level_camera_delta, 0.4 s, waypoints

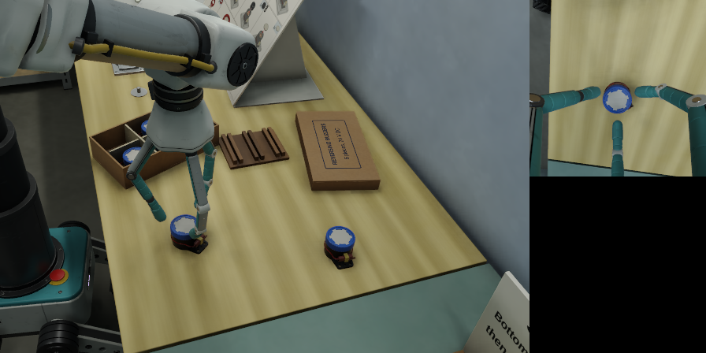R -82 572 563, 0 100 0, 100 0 -1, 54, tips 0 -33 200, 29 17 200, -29 16 199. Base. Camera 624, 4 66 75, 100 -6 0

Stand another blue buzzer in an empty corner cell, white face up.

R500514500500500500501t500500500i500500500m500501501 B500500500
